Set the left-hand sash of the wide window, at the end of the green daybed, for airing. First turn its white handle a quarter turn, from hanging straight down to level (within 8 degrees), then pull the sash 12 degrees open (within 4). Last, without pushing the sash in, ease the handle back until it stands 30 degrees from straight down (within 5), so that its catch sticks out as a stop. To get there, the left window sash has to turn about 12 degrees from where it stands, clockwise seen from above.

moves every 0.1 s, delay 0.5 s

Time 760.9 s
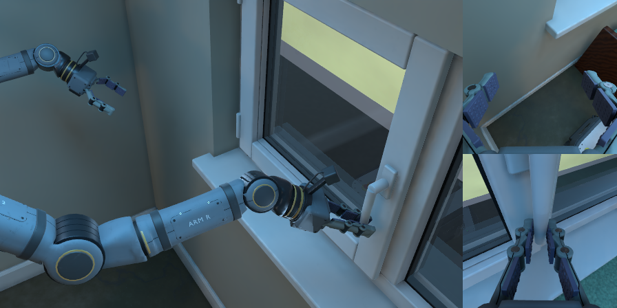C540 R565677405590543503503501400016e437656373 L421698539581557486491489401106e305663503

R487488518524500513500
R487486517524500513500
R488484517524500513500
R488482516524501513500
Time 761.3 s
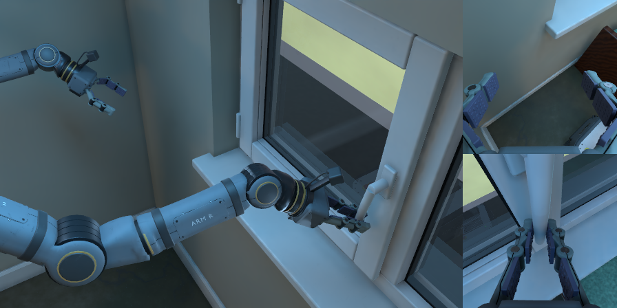C540 R562677408585552511502518402016e438655373 L421698538581557486491489401106e305663503

R489481515524501513500 L498499501
R489480514524501513500
R490478513524500513500
R490474511523500513500 L497499500
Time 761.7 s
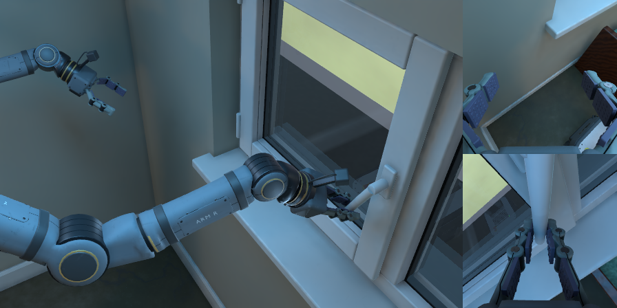C540 R559674414576560525497542409016e440653371 L421698538581557486491489401106e305663503

R491474509523500512500
R492473507522501512500
R493473506522501512500
R494472504522501512500
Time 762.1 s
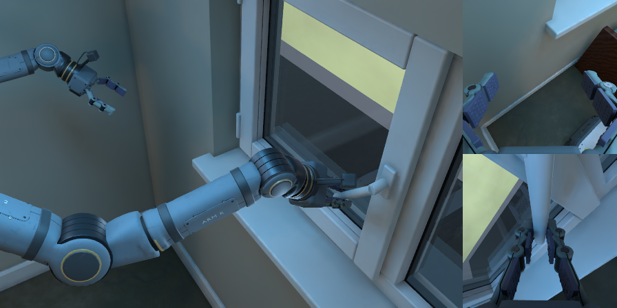C540 R556670419566563540488562423016e442650369 L421698539581557486491489401106e305663503

R495472503522501511500
R496472501521501511500
R497473499520502510500
R497477498515502508500
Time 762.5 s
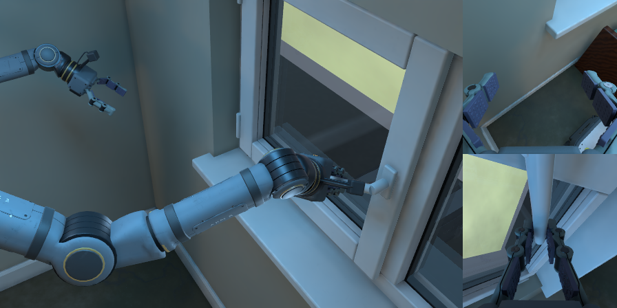C540 R554664422556560557477577441016e445647367 L421698539581557486491489401106e305663503

R498483497509502504500
R498489497
hold
hold
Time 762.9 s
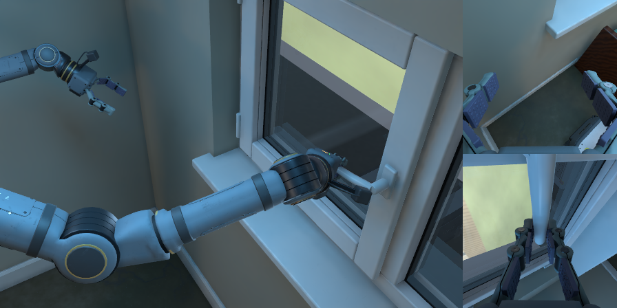C540 R553657424547552571463585462016e447643365 L421698539581557486491489401106e305663503

R492493494500502498500
R486493491500504498500
R479494488500506498500
R473494486500508498500
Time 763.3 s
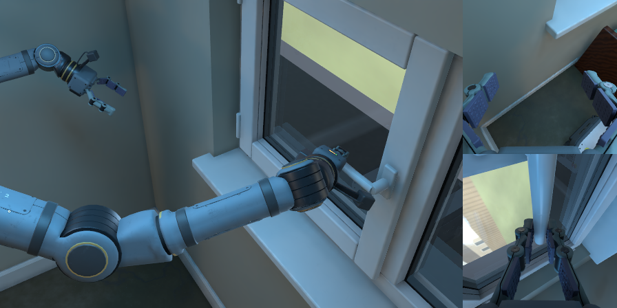C540 R552653425543546578456586474016e448641364 L421698539581557486491489401106e305663503

R469495485500508498500
R467496485500508498500
R468496487500508499500 L498498499
R470496488500507499500
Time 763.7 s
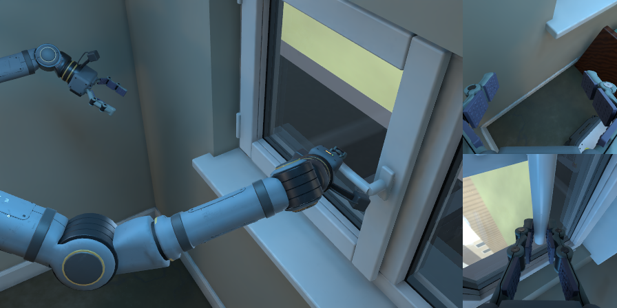C540 R550653424546546576455586475016e447643362 L421698539581557486491489401106e305663503

R475496490500505499500
R480497492499503499500
R487503494494502497500
R493509495488500495500
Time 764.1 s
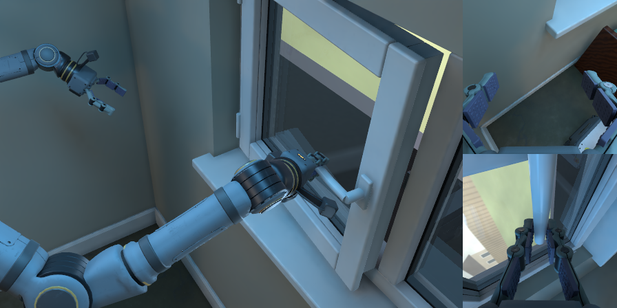C540 R540653420554546570453586480016e438652351 L421698539581557486491489401106e304662503

R497517494482499493500
R499526493476499493500
R501530491474499492500
R503531489474498493500
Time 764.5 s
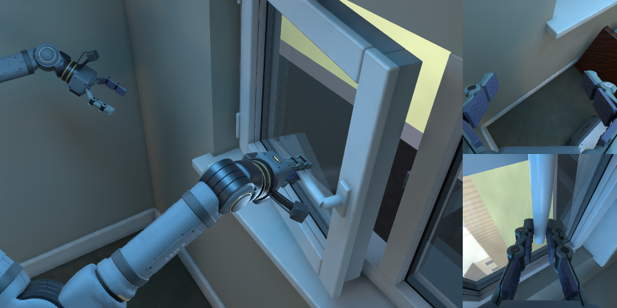C540 R533653418560546566452586484016e432655342 L421698539581557486491489401106e305663503

R504531486475498494500
R505529484475499494500
R505527482475500494500
R505525481475500494500
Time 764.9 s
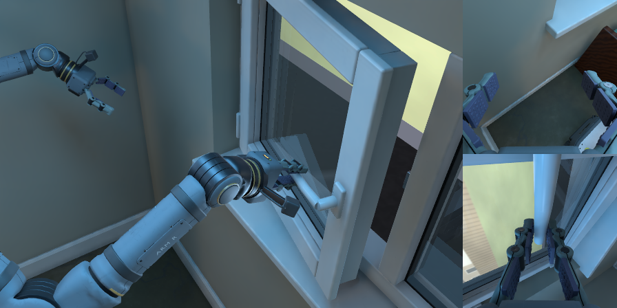C540 R531657417565551557459586469016e431657344 L420698539581557486491489401106e305663503

R506523479476500494500
R506521478476501494500
R507520476476501494500
R507518474476501493500
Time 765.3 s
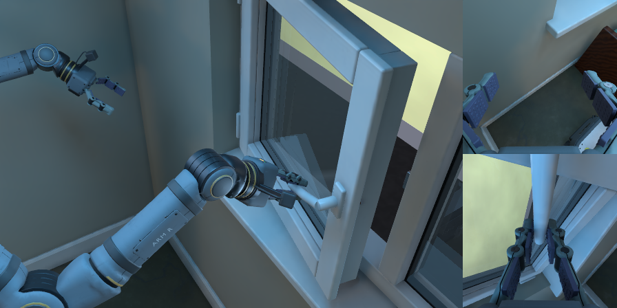C540 R532664415569558543468578446016e429661349 L420698539581557486491489401106e305663503

R507516474477501494500
R506513475480502495500
R504509479487502497500
R503506483
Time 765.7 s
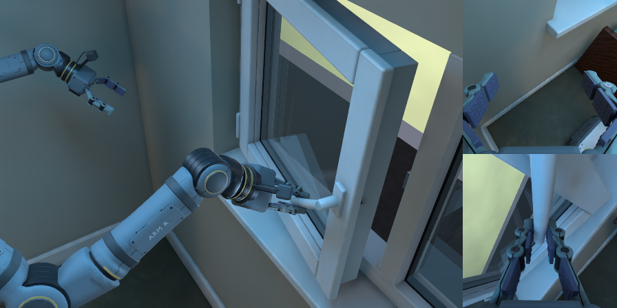C540 R534669412575561527474564428016e427664354 L420698540581557486491489401106e305663503

hold
hold
hold
R502505488498502501540
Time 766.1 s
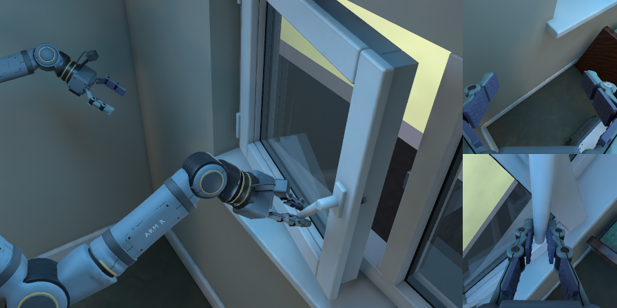C540 R535673407580559513479547414016e425666358 L420698540581557486491489401106e305663503

R502505488498502501540
R502505488498502501540
R501504491499501500540
R500503496499501500532
R499501501
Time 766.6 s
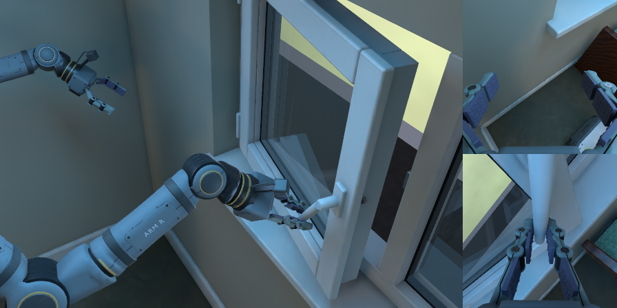C540 R536674406580559511479545413016e424667359 L420698540581557486491489401106e305663503

hold
R498499501
R492494500
R480483501 L501498497
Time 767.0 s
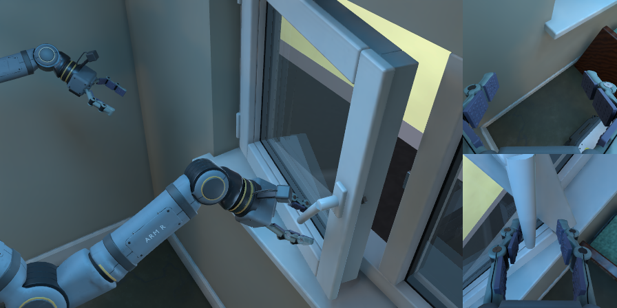C540 R537675402580559510478544413053e424667358 L421698538581557486491489401106e305663503

R469470500
R461461498
R460458494 L498499499
R464459490
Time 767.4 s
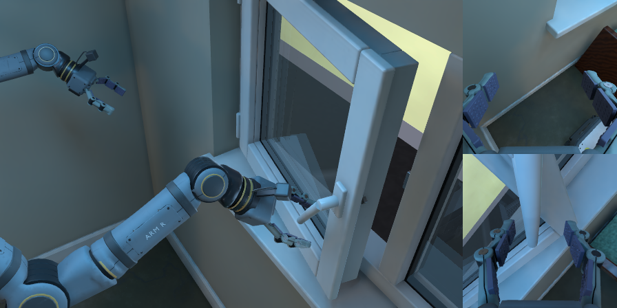C540 R536675404580559509478543413067e424667359 L420698539581557486491489401106e305663503

R473467490
R485481493
hold
R499498499
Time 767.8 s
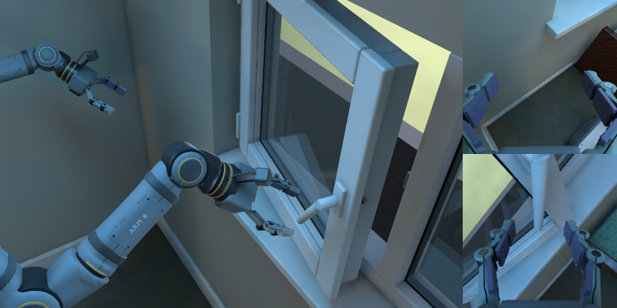C540 R526665404580559509478543413067e422668356 L421698539581557486491489401106e305663503

hold
L499499500
hold
hold
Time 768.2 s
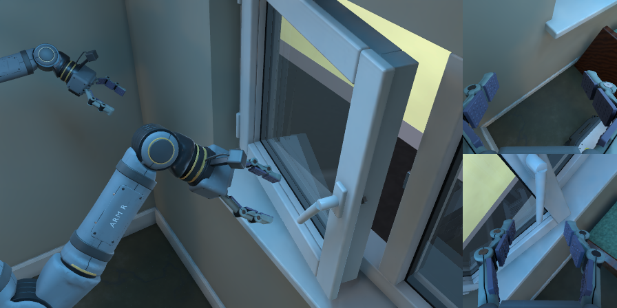C540 R517655402580559509478543413067e422666350 L420698539581557486491489401106e305663503

hold
hold
hold
hold
hold
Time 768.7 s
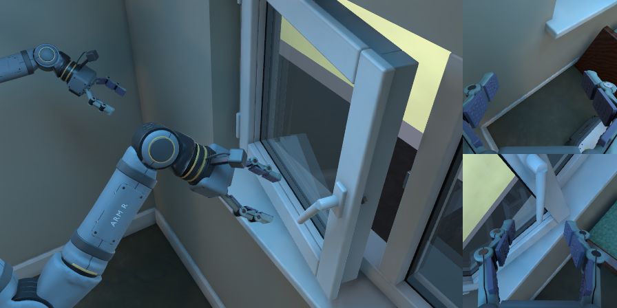C540 R517655402580559509478543413067e423666350 L420698539581557486491489401106e305663503

hold
hold
hold
hold
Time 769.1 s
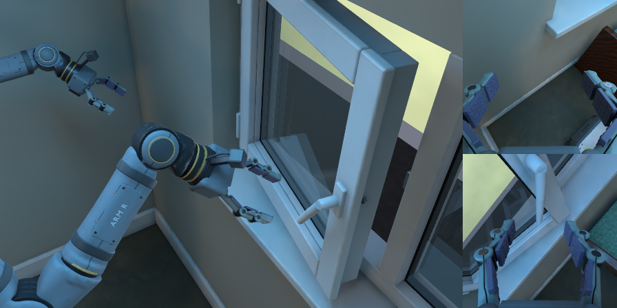C540 R517655402580559509478543413067e423666350 L420698539581557486491489401106e305663503

hold
hold
hold
hold
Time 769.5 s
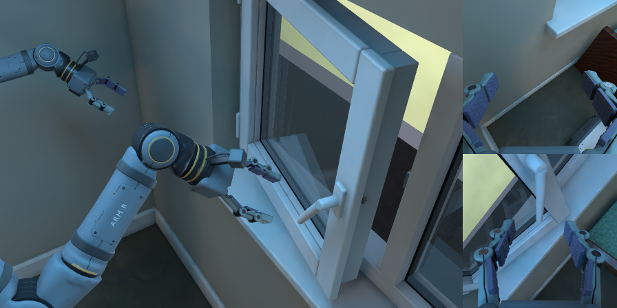C540 R517655402580559509478543413067e423666350 L420698539581557486491489401106e305663503

done
